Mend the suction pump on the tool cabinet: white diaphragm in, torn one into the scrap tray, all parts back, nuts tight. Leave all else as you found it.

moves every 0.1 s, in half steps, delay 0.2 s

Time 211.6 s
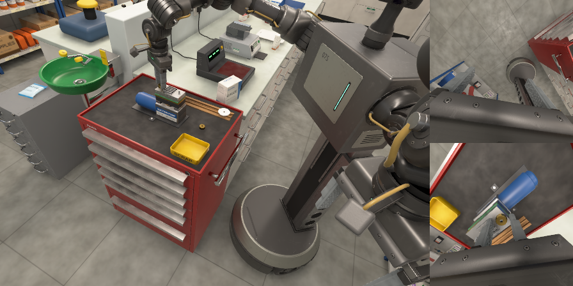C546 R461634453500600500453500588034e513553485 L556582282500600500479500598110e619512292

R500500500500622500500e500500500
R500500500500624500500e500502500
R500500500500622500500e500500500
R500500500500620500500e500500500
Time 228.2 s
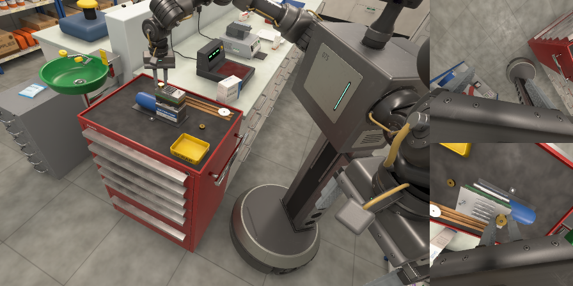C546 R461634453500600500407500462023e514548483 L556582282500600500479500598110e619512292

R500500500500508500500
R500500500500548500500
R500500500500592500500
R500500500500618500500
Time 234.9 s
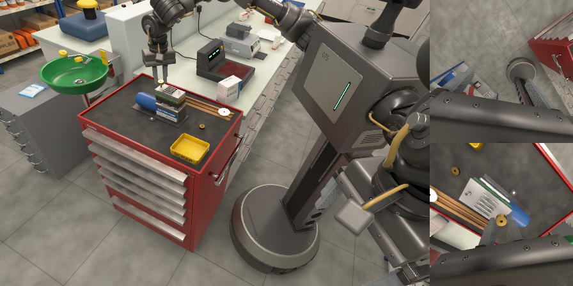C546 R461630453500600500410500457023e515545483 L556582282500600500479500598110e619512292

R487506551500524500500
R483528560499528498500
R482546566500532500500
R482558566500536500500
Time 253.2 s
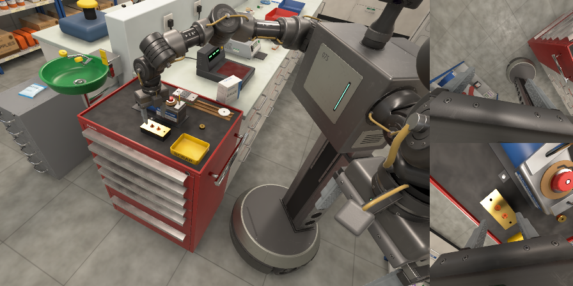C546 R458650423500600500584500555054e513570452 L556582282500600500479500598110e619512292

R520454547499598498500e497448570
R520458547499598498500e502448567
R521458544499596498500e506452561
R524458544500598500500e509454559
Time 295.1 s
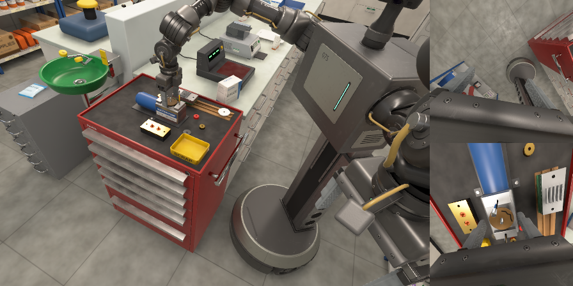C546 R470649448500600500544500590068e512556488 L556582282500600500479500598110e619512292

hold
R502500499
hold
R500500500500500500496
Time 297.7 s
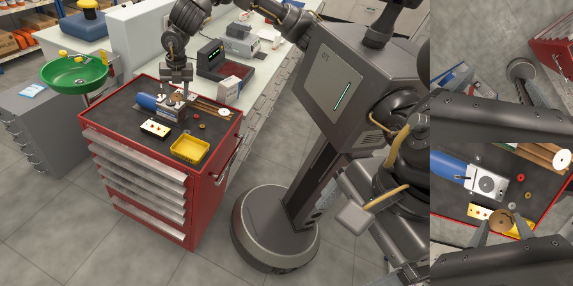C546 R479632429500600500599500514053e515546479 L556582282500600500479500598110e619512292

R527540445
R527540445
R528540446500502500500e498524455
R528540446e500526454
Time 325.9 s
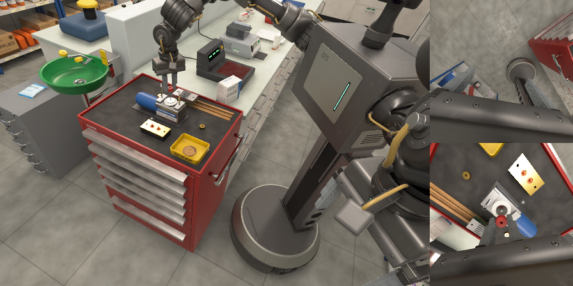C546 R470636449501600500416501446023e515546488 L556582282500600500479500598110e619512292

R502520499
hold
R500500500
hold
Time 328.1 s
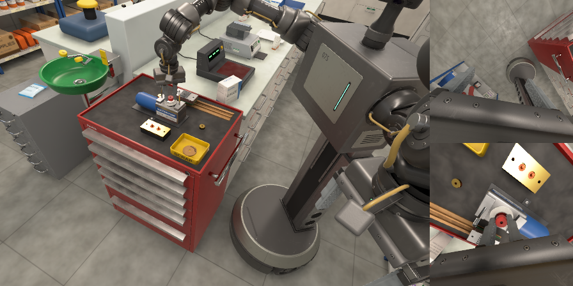C546 R470646448501600500401501485023e512556489 L556582282500600500479500598110e619512292

R498502501500622500500e497512507
R498502501500622500500e501498502
R498502501501624502500e501498502
R498500501500622500500e500500500
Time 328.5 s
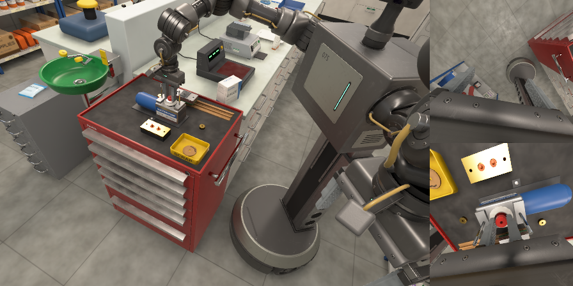C546 R470646448500600500425500566023e511559490 L557582282500600500479500598110e619512292

R499500503500622500500e499502503
R499500503500622500500e499500498
R499500503500622500500e500500500
R499500503500620500500e500500500
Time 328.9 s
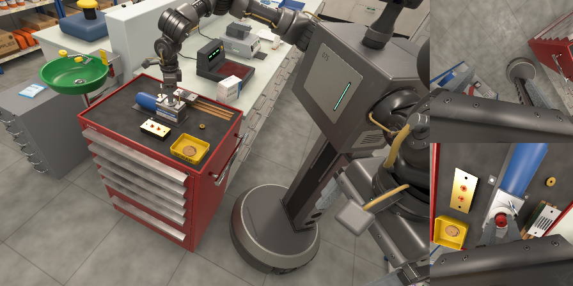C546 R470646448500600500492500600023e511559491 L556582282500600500479500598110e619512292

R499500503500622500500e499500498
R499500503502624499500e499502498
R499500503502624499500e501498497
R499500503500622500500e501496497
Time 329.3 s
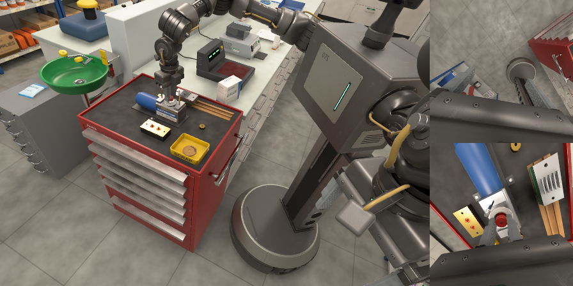C546 R470646448500600500578500563023e511559491 L556582282500600500479500598110e619512292

R499500503500622500500e500500500
R499500503499620498500e500500500
R501500502499622498500e500500500
R501500502499622498500e501496497
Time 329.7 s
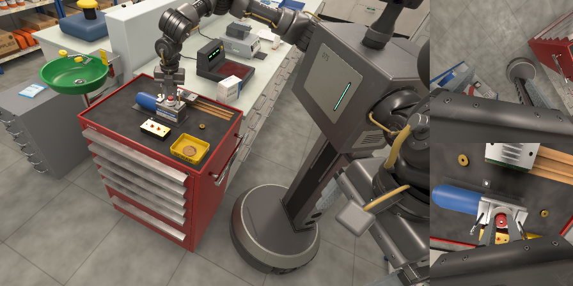C546 R470646448500600500598500480023e511559491 L556582282500600500479500598110e619512292

R501500502499624498500
R501500502500622500500e500500500
R501500502499614498511
R501500502499572498500
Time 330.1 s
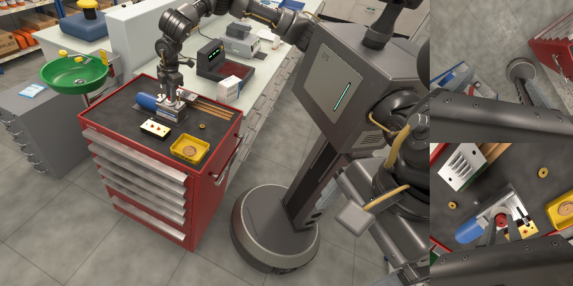C546 R470646448500600500548500412023e511559491 L556582282500600500479500598110e619512292

R501500502500530500500
hold
R500498500500492500500
R499498498500450500500
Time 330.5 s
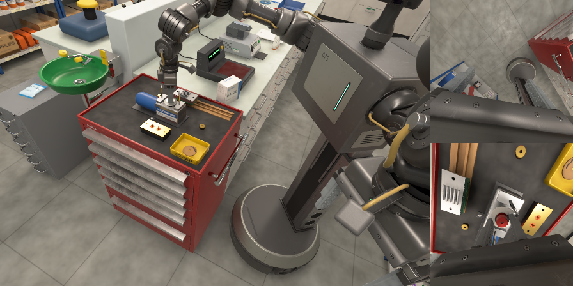C546 R470646449500600500517500401034e511560492 L556582282500600500479500598110e619512292

R499500498500406500500e505476489
R500500500500382500500
R500498500500378500500
R500498500500380500500
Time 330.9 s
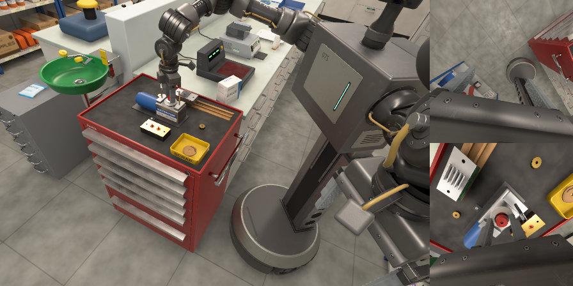C546 R470646449500600500566500425034e512557490 L556582282500600500479500598110e619512292

R500500500500378500500e503490493
R500500500500378500500e500500500
R500500500500378500500
R498500501500378500500e500500500
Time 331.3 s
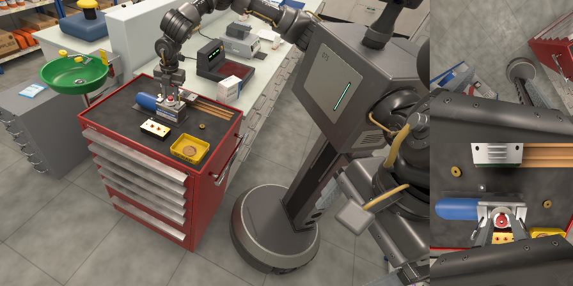C546 R470646448500600500600500502034e512555489 L556582282500600500479500598110e619512292

R500500500500378500500e499504503
R501500502500378500500
R500498500500376500500e501500502
R500498500500376500500
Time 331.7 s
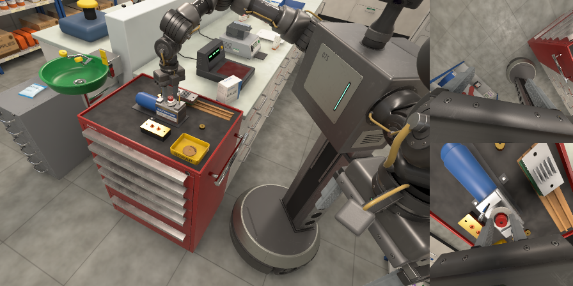C546 R470646448500600500571500570034e512555489 L556582282500600500479500598110e619512292

R500502500500378500500e501502504
R500500500498378501500e498504504
R501500502500380500500e499502503
R500498500500378500500e500500500
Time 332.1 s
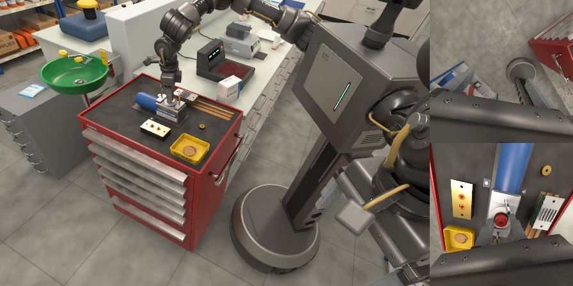C546 R470646448500600500481500598034e512555489 L556582282500600500479500598110e619512292

R500498500500378500500e500500500
R500500500500378500500e500500500
R500500500500378500500e501500502
R500500500500376500500e501500502
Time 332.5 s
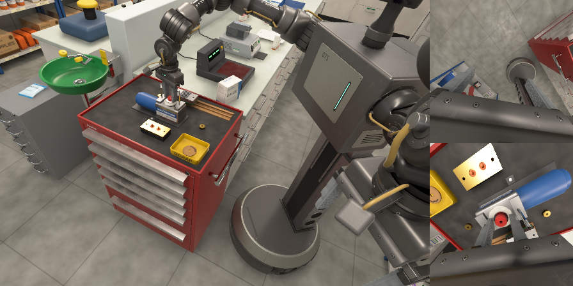C546 R470646448500600500418500558034e512555489 L556582282500600500479500598110e619512292

R500500500500380500500
R500500500500378500500e501498502
R500500500500388500466
R501502502500428500500
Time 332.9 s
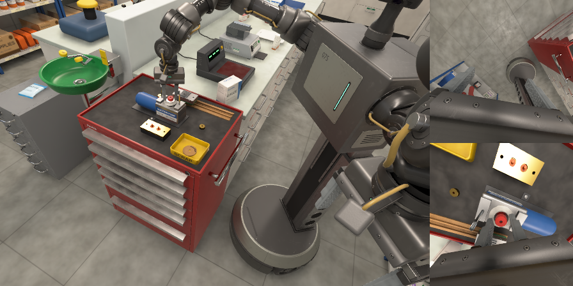C546 R470646448500600500404500473034e513554489 L556582282500600500479500598110e619512292

hold
hold
R502500499500508500500
R502500499500548500500
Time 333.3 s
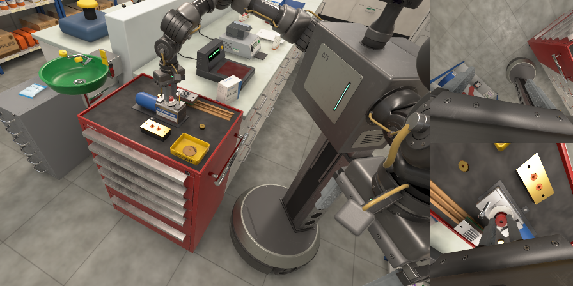C546 R470646449500600500423500436023e513553488 L556582282500600500479500598110e619512292

R502500499500592500500
R500500500500616500500
R500500500500622500500
R500500500500624500500e496518508
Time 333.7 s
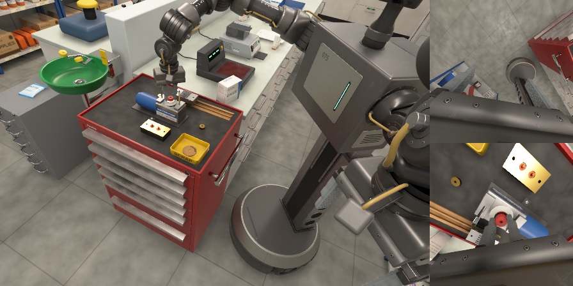C546 R470646449500600500401500483023e512557490 L556582282500600500479500598110e619512292

R500500500500622500500
R500500500500622500500e501500502
R497500499500622500500e502496499
R497500499500620500500e502496499
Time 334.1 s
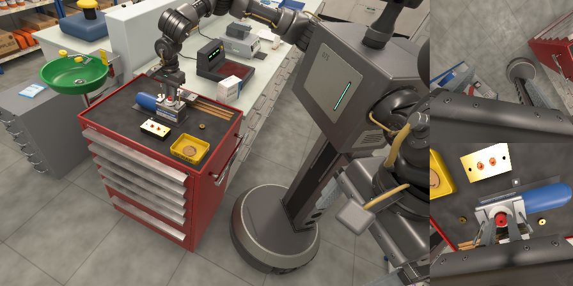C546 R470646449500600500425500566023e511559491 L556582282500600500479500598110e619512292

R497500499500624500500e501498502
R498500501500622500500e501502504
R497500502500622500500e501502504
R497500502500622500500e501502504
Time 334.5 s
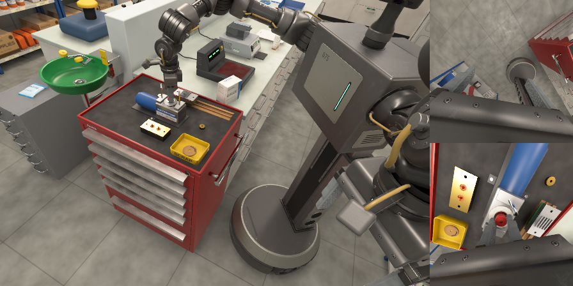C546 R471646448500600500502500600023e511559491 L557582282500600500479500598110e619512292

R497500502500622500500e500500500
R497500502500622500500e500500500
R498498504501622502500e501496502
R498498504501620502500e501496502
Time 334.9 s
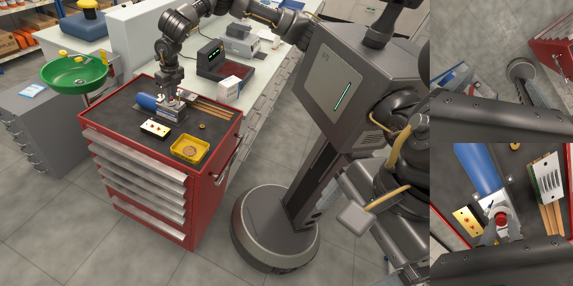C546 R470646448501600500571500571023e511560491 L557582282500600500479500598110e619512292

R498498504500620500500e501498502
R498498504500622500500e501498502
R501498504500624500500e500498500
R501498504500624500500e500496500
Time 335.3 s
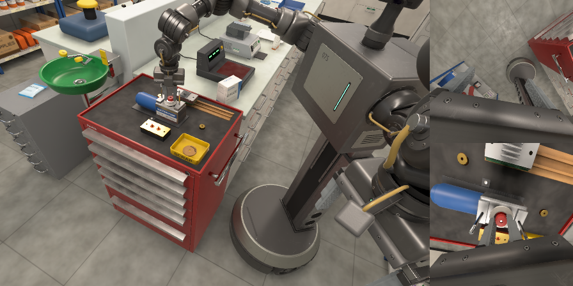C546 R470646448500600500598500482023e511559491 L556582282500600500479500598110e619512292

R501498504500622500500e500498500
R501498504502622499500e500500500
R502498503502614499500
R502498503500576500500
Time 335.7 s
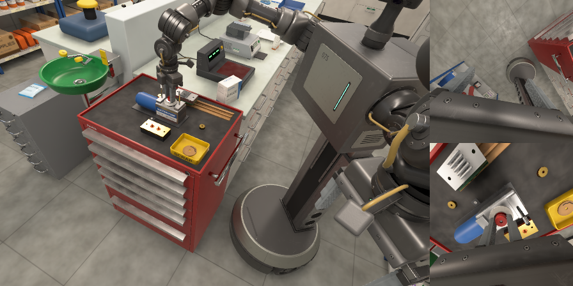C546 R470646448500600499558500419023e511559491 L556582282500600500479500598110e619512292

hold
hold
hold
R502498503502500499510
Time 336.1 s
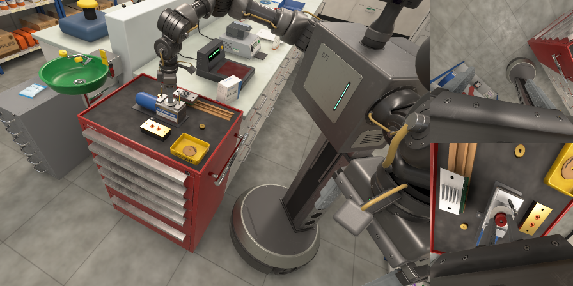C546 R470646448500600500517500402023e511561492 L556582282500600500479500598110e619512292

hold
hold
hold
R500500500500474500500
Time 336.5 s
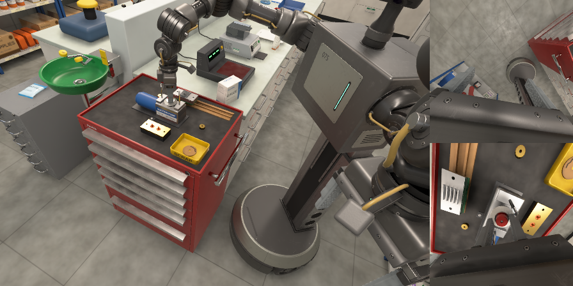C546 R470646449500600500517500401033e511561491 L556582282500600500479500598110e619512292

R500500500500428500500e505482497
R500500500500392500500
R500498500500378500500e508472490
R502500499500378500500
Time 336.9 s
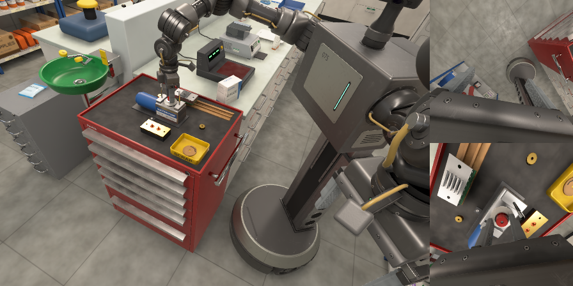C546 R470646449500600500548500412033e511559491 L556582282500600500479500598110e619512292

R500500500500378500500
R500500500500380500500e501498502
R500498500498378501500
R500500500500376500500e499504503
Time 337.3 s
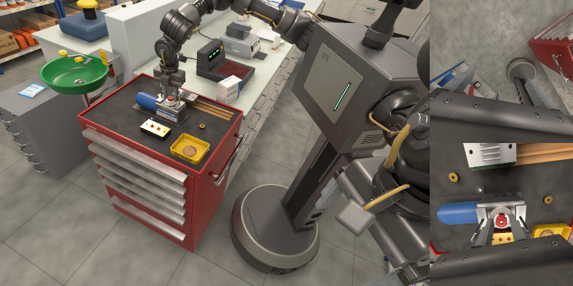C546 R470646448500600500600500491033e512555489 L556582282500600500479500598110e619512292

R498500501500378500500
R500500500500378500500e498504501
R500498500500378500500e499502503
R500500500500378500500
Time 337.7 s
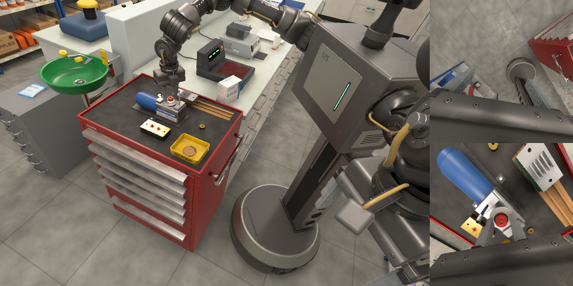C546 R470646449500600500578500562033e512555489 L556582282500600500479500598110e619512292

R501500502500378500500e500500500
R500498500500378500500e499504503
R500500500500380500500
R500500500500380500500e500500500
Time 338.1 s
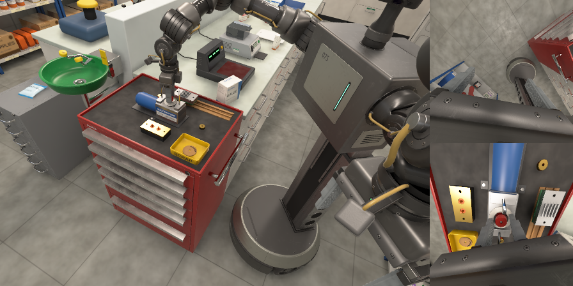C546 R470646448500600500491500600033e512555489 L556582282500600500479500598110e619512292

R500500500500378500500
R501502502500378500500e499502503
R500498500498378501500e499504506
R500500500500378500500
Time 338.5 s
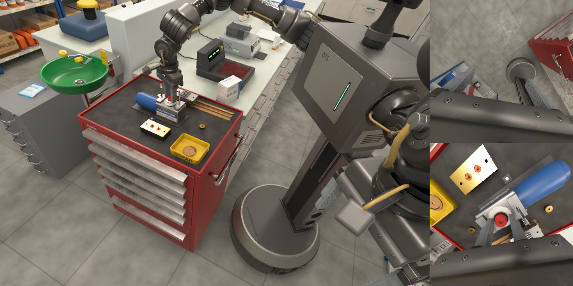C546 R470646449500600500425500566033e512555489 L556582282500600500479500598110e619512292

R500500500500378500500e500500500
R500500500500378500500
R501500502500380500500e499502503
R500498500500402500466
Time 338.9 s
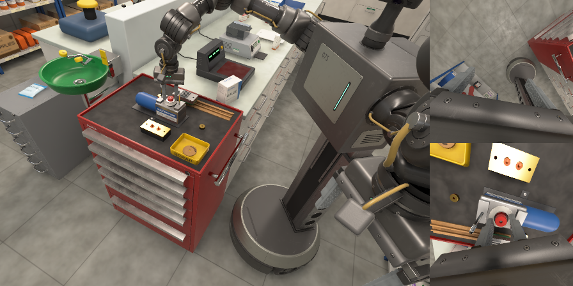C546 R470646449500600500403500475033e512554489 L556582282500600500479500598110e619512292

R501500502500450500500
hold
hold
hold
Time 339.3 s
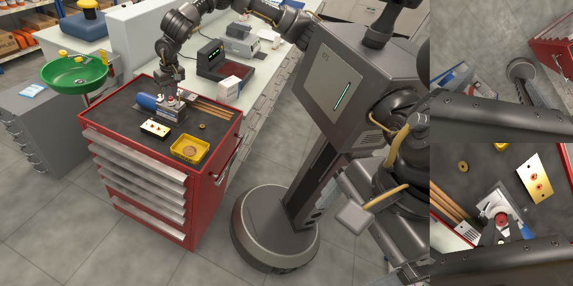C546 R470646448500600500424500435024e513554489 L556582282500600500479500598110e619512292

hold
R500500500500526500500
R500500500500572500500
R500500500500608500500
R500500500500620500500
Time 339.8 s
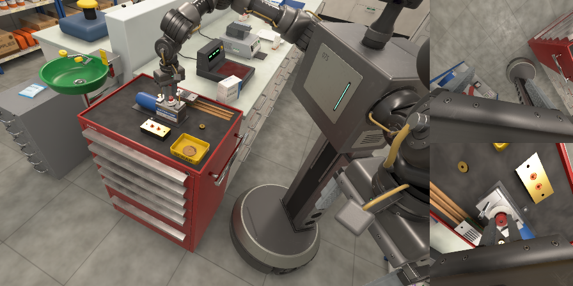C546 R470646448500600500416500446023e512555489 L556582282500600500479500598110e619512292

R500500500500622500500
R500500500500622500500e498510504
R500500500500624500500e500500500
R500500500500622500500e501498502
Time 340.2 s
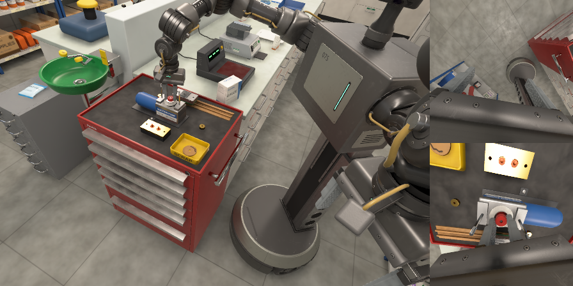C546 R470646449500600500401500517023e511559491 L556582282500600500479500598110e619512292

R498500501500622500500e501500502
R498500501500622500500e501500502
R498500501500622500500e501500502
R498500501498624501500e500496500
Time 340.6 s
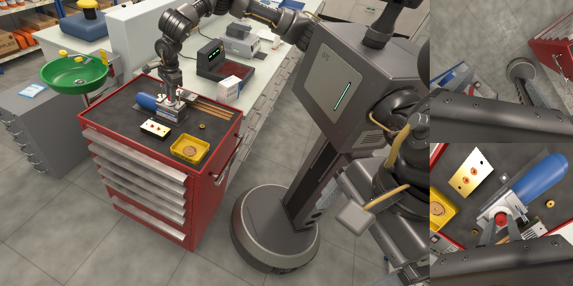C546 R470646448500600500450500586023e511559491 L556582282500600500479500598110e619512292

R498500501498622501500e500496500
R497500502500622500500
R497500502500622500500e499504503
R498500504500622500500e501496502
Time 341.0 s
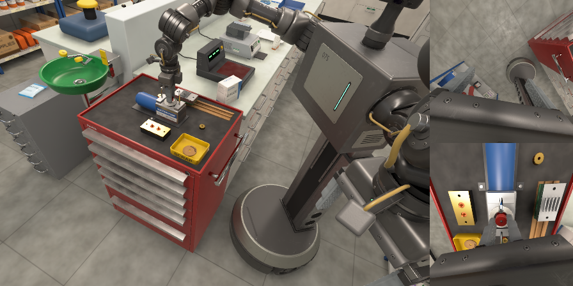C546 R470646448500600500544500590023e511560491 L556582282500600500479500598110e619512292

R498500504500622500500e501498502
R498500504500622500500e501498502
R498500504501624502500e501498502
R499500503501624502500e500498500
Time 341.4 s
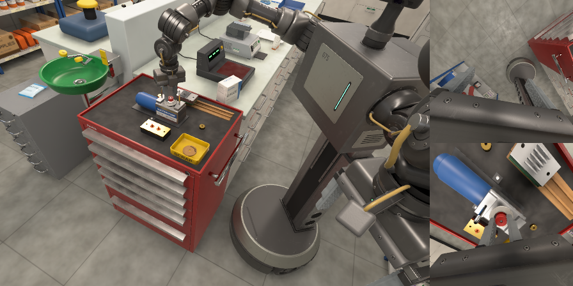C546 R470646448501600500597500525023e511559491 L556582282500600500479500598110e619512292

R499500503500622500500e500498500
R501500504500620500500e500498500
R501500504500622500500e500498500
R501500504502622499500
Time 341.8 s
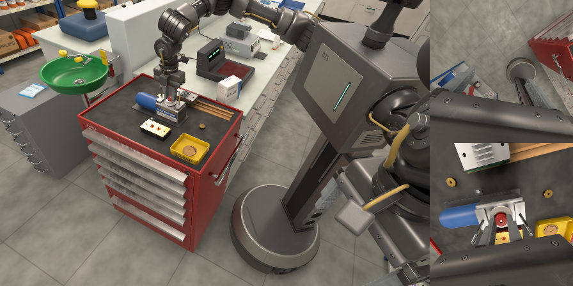C546 R470646448500600499587500450023e511559491 L556582282500600500479500598110e619512292

R502500503502596499510e498508501
R502500503500550500500
hold
hold
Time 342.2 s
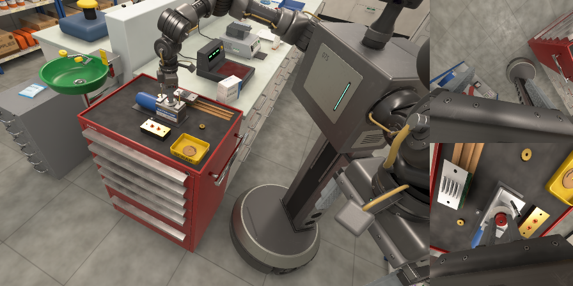C546 R470646448500600500519500402025e511560491 L556582282500600500479500598110e619512292

R500498500502474499500
R499498498500428500500
R499500498500392500500
R500500500500378500500e508472490
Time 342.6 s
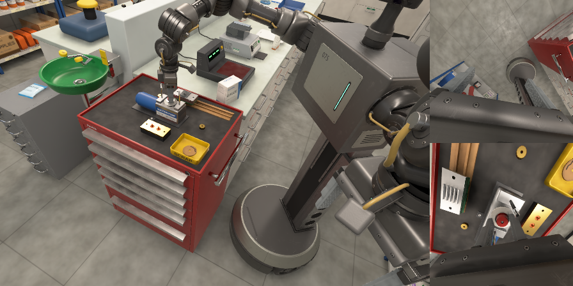C546 R470646449500600500530500404033e511559491 L556582282500600500479500598110e619512292

R503500501500378500500
R503498501500378500500e504484495
R500500500500378500500e500500500
R498500501500378500500
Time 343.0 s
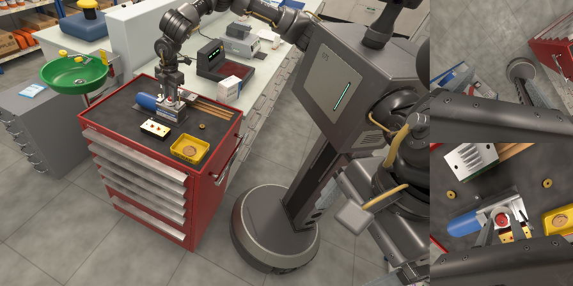C546 R470646448500600500591500460033e512555489 L556582282500600500479500598110e619512292

R498500501500380500500e500500500
R500498500500376500500
R502500499500378500500e499504503
R502500499498380501500e499506506
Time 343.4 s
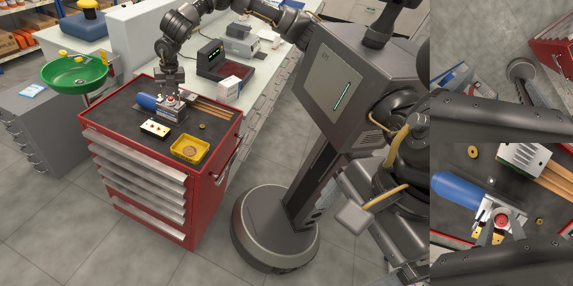C546 R470646448500600500590500544033e512554489 L556582282500600500479500598110e619512292

R500500500498378501500
R498500501500378500500e502496499
R500498500500378500500e499502498
R500500500500378500500e499504503
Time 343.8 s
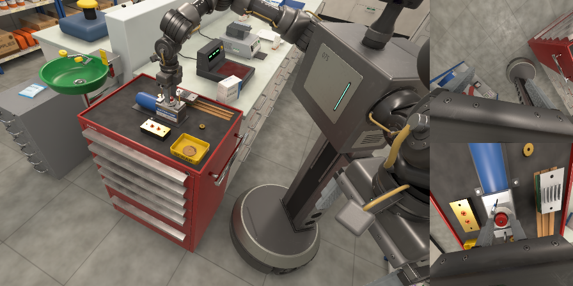C546 R470646448500600500524500597033e513554489 L556582282500600500479500598110e619512292

R500500500500378500500e499504503
R501500502500380500500
R501500502500378500500e501498502
R500498500498378501500e499502503
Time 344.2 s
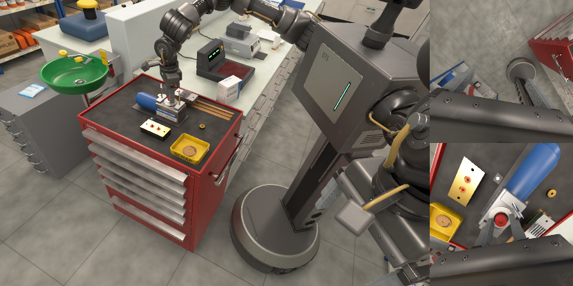C546 R470646448500600500441500581033e512555489 L556582282500600500479500598110e619512292

R500500500500378500500
R500500500500380500500e500500500
R500500500500376500500
R501502502500378500500e499504503
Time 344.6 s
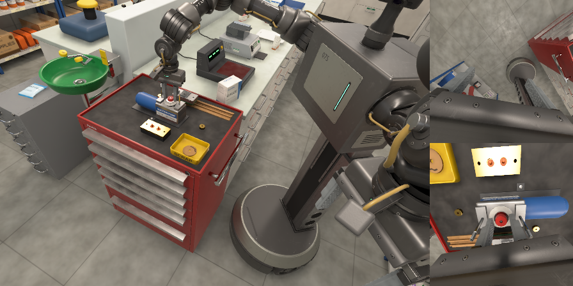C546 R470646449500600500400500506033e513554489 L556582282500600500479500598110e619512292

R500498500500406500500
R500500500500450500500
hold
hold
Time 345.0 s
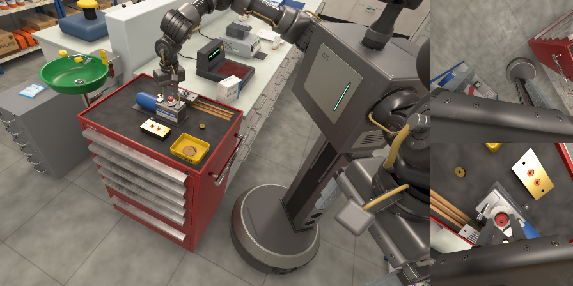C546 R470646449500600500420500441033e513554489 L556582282500600500479500598110e619512292

hold
R501500502500500500466
R501500502500508500500
R500500500500548500500
R500500500500594500500
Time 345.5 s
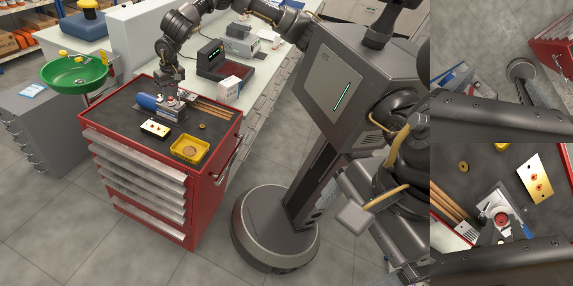C546 R470646449500600500423500436032e513554489 L556582282500600500479500598110e619512292

R500500500500618500500
R500500500500622500500
R500500500500622500500e496514505
R500500500500622500500e499506506
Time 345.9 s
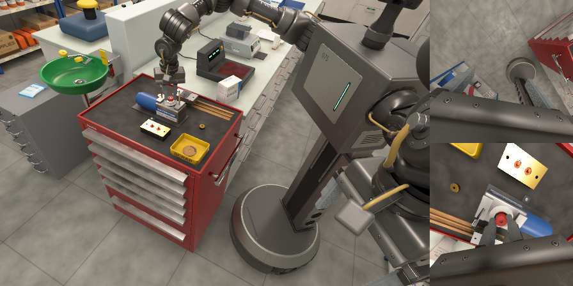C546 R470646448500600500400500496023e511559490 L556582282500600500479500598110e619512292

R500500500500622500500e500498500
R498500501500622500500e500500500
R498500501500622500500e500502500
R498500501500620500500e501500502
